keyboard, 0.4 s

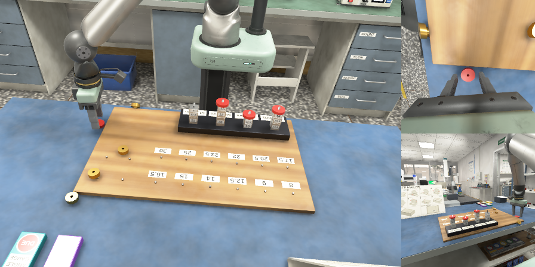R -278 555 698, 0 100 0, 9 0 -100, 50. Base. Camera 579, 3 65 76, 100 -5 0

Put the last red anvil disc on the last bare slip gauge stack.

> f9 e1
